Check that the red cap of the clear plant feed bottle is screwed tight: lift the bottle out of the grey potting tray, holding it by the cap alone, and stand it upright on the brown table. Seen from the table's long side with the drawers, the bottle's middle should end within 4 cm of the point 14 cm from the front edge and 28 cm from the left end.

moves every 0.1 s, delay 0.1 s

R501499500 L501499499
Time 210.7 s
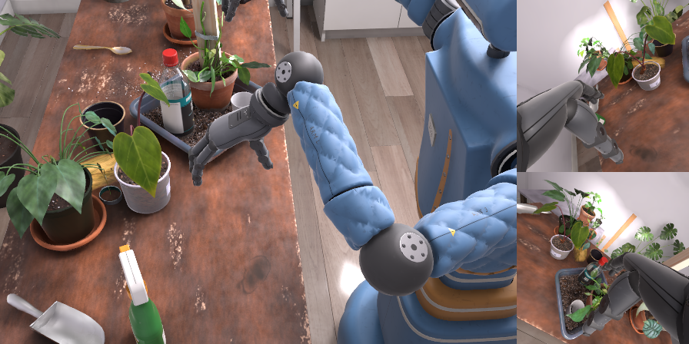C545 R497661531500600500400500495096t517487622i529606624m506607625r482607621e556649593 L487675429500600500600500505096t517513622i529394623m506393625r482393621e543653363

R496500498500501500500t500506502i499494501m500494500r501494500 L504499496
R487503495500502500500t500511502i499489501m500488500r501488500 L508499490
R474507493500504500500t500512501i499489501m500488500r501488500 L513498481
R462511492500506500500t500512500i499488500m500488500r501489500 L518498472
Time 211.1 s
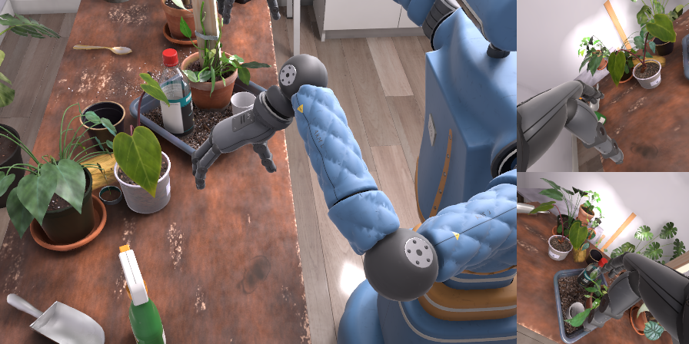C545 R492662530500600500400500497086t517495624i528597625m506599625r483598621e554649591 L489675426500600500600500505096t517513622i529394623m506393625r482393621e545654361

R455514492500508501500t500503500i500498500m500499500r500495500 L523499466
R452514495500509501500t500519501i499489501m500494500r500495500 L525500463
R451514500500509501500t500503500i500498500m500496500e479501475 L525499464
R451514503500508501500t500513500i500493500 L525498465
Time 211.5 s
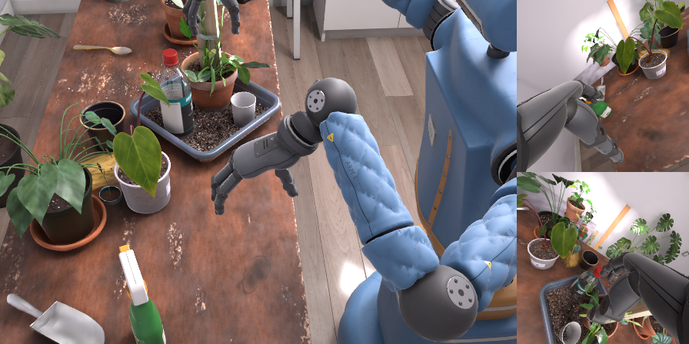C545 R475668528501600500400501508070t517504624i528590625m506593625r483591621e544651582 L497675413500600500600500505096t517513622i529394623m506393625r482393621e555656348

R455513504500508501500t501525495i499486498m500492499r500499500 L523498468
R460512504501507501500t500495499i500502499m500499500 L518499473
R469508503m500501500 L514499480
R479506503500502501500 L510499487
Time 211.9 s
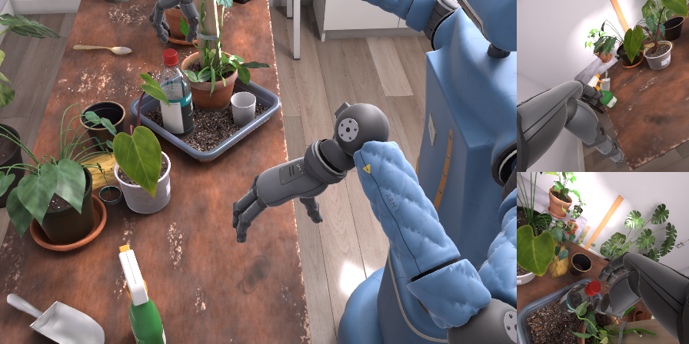C545 R452674530501600500402501520048t517519623i527581624m506585624r484589621e537651572 L506675397500600500600500505096t517513622i529394623m506393625r482393621e568658337

R489503502 L507498493
R497500501
hold
hold
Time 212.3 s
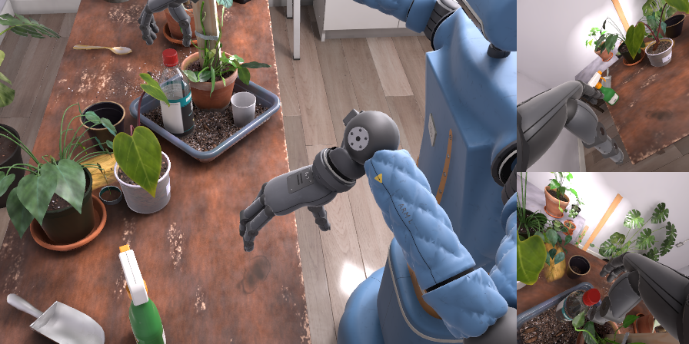C545 R448676530500600500402500521065t517506623i527588624m506588624r484589621e534652568 L509675394500600500600500505096t517513622i529394623m506393625r482393621e572659335

hold
hold
R502497501
L501497501
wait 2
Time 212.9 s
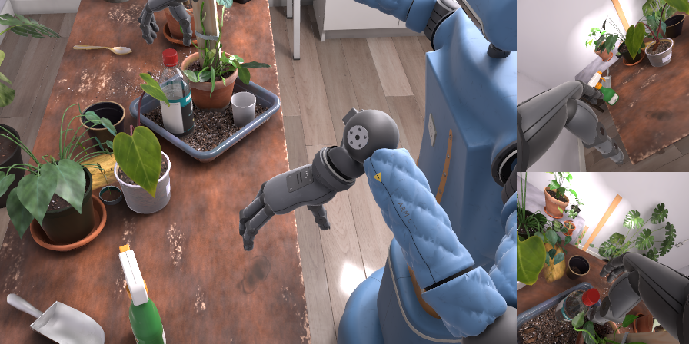C545 R448676530500600500402500521066t517505623i527588624m506588624r484589621e534652568 L508675395500600500600500505096t517513622i529394623m506393625r482393621e572659335

hold
R501506501t500507500i499494500m500495500r500495500
R499515502 L502499500
R499520502i499494500m500495500r500495500
R500521501t500501500i500499500m500499500r500495500e501508503
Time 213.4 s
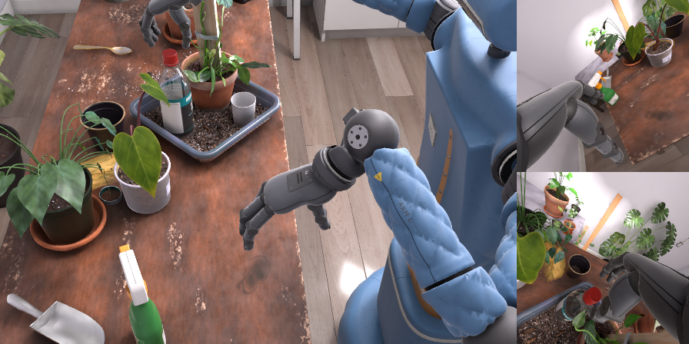C545 R448679531500600500402500521057t517510623i527583624m506584624r484585621e534654568 L509675395500600500600500505096t517513622i529394623m506393625r482393621e572658335

R501516501t500510500i500494500m500497500e500506502
R501510501t500501500i500498500m500498500r500498500 Le500498500
R501505500t500508500i500495500m500497500
Rt500497500i500501500m500499500
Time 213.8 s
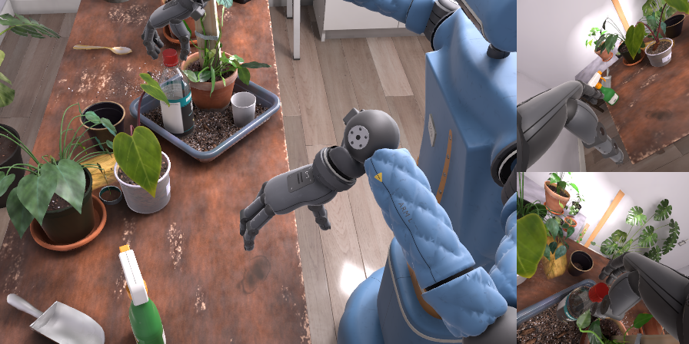C545 R447686531500600500402500521048t517516623i527579624m506582625r484581621e535657570 L509675395500600500600500505096t517513622i529394623m506393625r482393621e572658335

hold
hold
Rt500504500i500495500m500495500r500495500
Ri500495500
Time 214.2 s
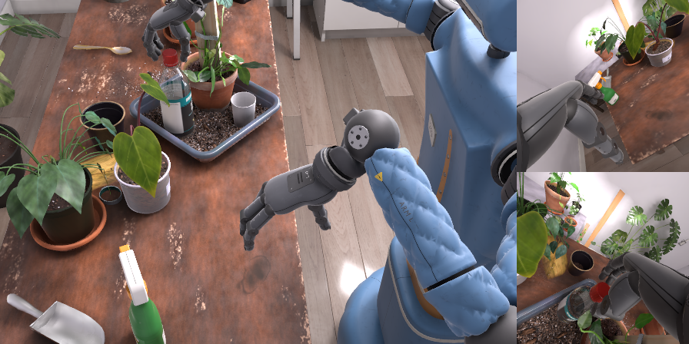C545 R447687531500600500402500521049t517514623i527579624m506580625r484581621e535657570 L509675395500600500600500505096t517513622i529394623m506393625r482393621e572658335

Rm500495500r500495500
Rt500504500i500496500m500495500r500495500
Rt500504500i500496500m500495500r500495500
Ri500496500m500495500r500495500
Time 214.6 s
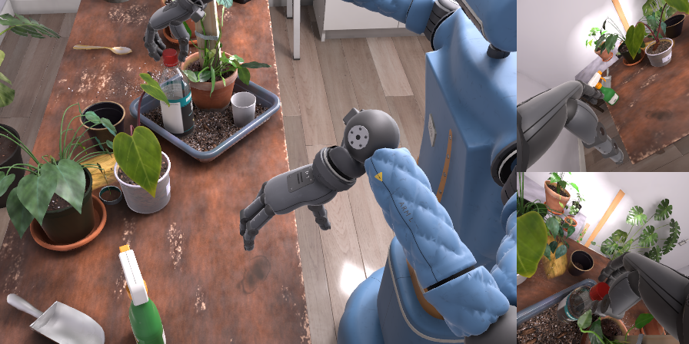C545 R447687531500600500402500521038t517519624i526574624m506574625r485575621e535657570 L509675395500600500600500505096t517513622i529394623m506393625r482393621e572658335

Rt500504500i500496500m500495500r500495500
Rt500504500i500496500m500495500r500495500
Rt500499500i500496500m500495500r500495500
Rt500501500i500501501m500499500r500495500
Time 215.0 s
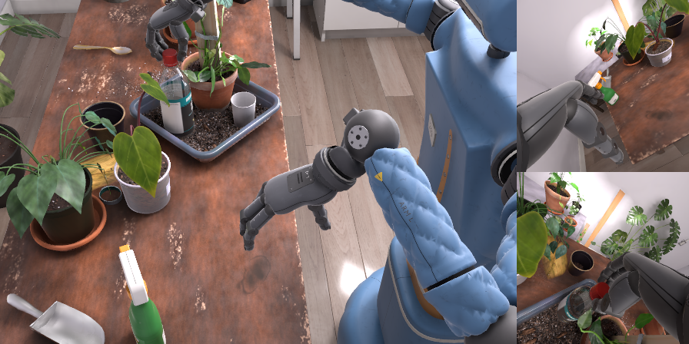C545 R447687531500600500402500521030t517523624i526569624m506569625r486568621e535657570 L509675395500600500600500505096t517513622i529394623m506393625r482393621e572658335

Rt501517496i500493498m500496498
Rt503534489i499485495m500493497
Rt503533488i499483494m500490496
Rt504529490m500489496
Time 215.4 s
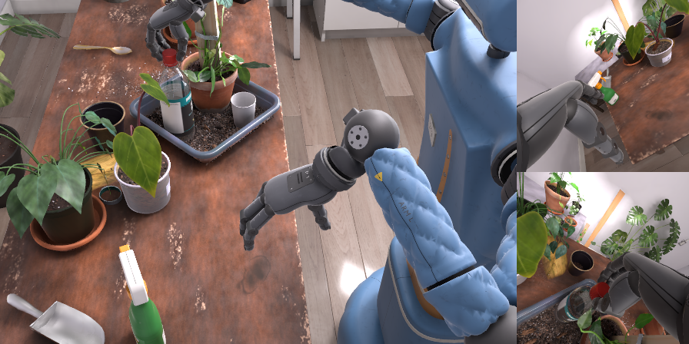C545 R447687531500600500402500521026t516525623i525568624m506568625r486564621e535657570 L509675395500600500600500505096t517513622i529394623m506393625r482393621e572658335

R501495501t505529490i499483495m500488496r500499500
R501489501i499482495m500487496
R501480500t506532488i498481494m500487495
R502471500t506536485i498479492m500485494
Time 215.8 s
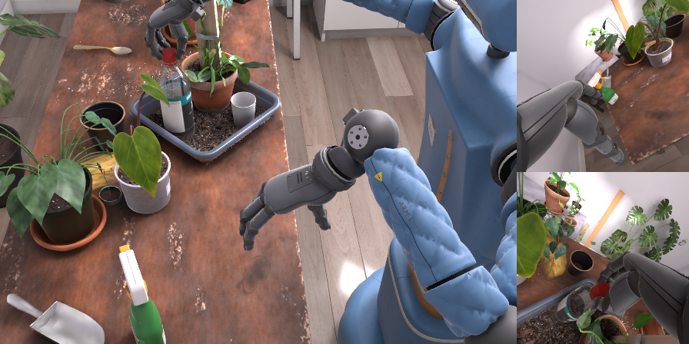C545 R447686531500600500402500521026t515526623i525568624m506569625r486563621e535656570 L509675395500600500600500505096t517513622i529394623m506393625r482393621e572658335

R502465500t507539483i498477492
R502462499
R502467500m500484494
R502475500
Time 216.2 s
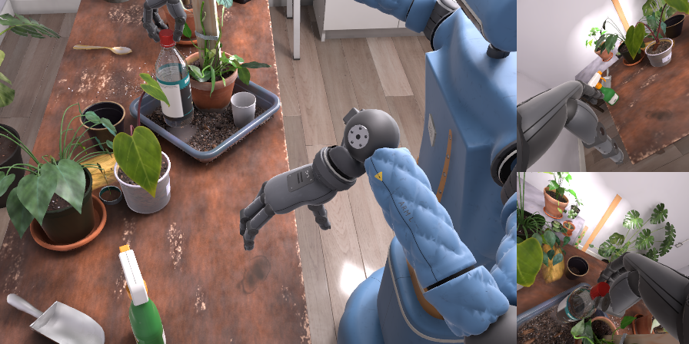C545 R447672531500600500402500521025t515527623i525568625m506569625r486563621e534650567 L509675395500600500600500505096t517513622i529394623m506393625r482393621e572658335

R501485500
R501493501
hold
R502497500
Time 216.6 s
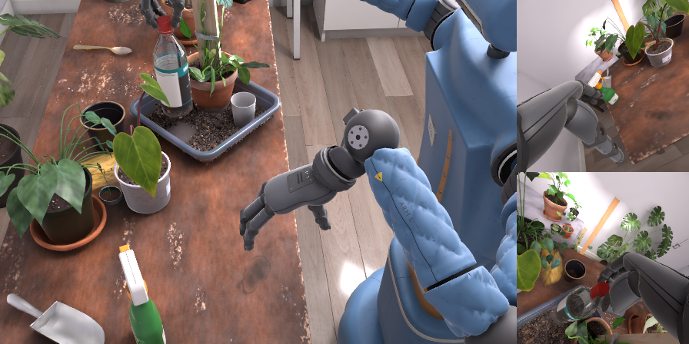C545 R447666531500600500402500521025t516527623i525568625m506569625r486563621e534647565 L509675395500600500600500505096t517513622i529394623m506393625r482393621e572658335

hold
hold
hold
hold
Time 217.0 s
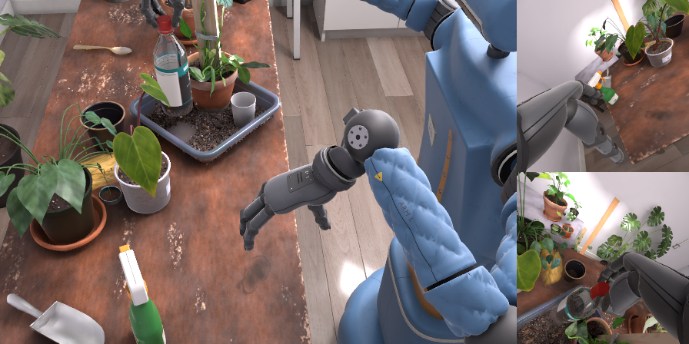C545 R447666531500600500402500521025t516527623i525568625m506569625r486563621e534647565 L509675395500600500600500505096t517513622i529394623m506393625r482393621e572658335

R505498495
R509498489500499500500
R514498483500498500500e500498499
R518498477500497500500t508538483i498476491e500499499
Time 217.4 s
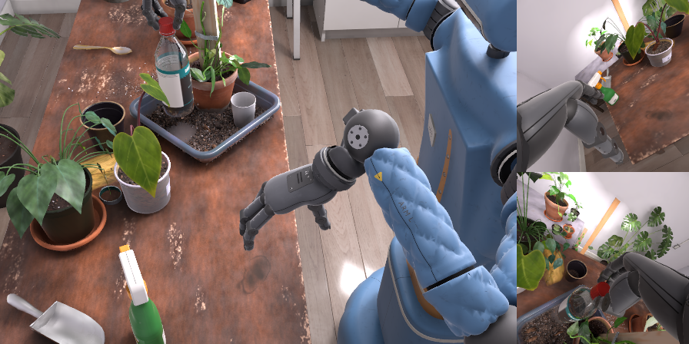C545 R449666528500600500402500521025t516527623i525568625m506569625r486563621e534647565 L509675395500600500600500505096t517513622i529394623m506393625r482393621e572658335

R523497471500497500500e499500497
R526498465500496500500e498500495
R529497460500495500500e497497491
R531499458500495499500e496496488
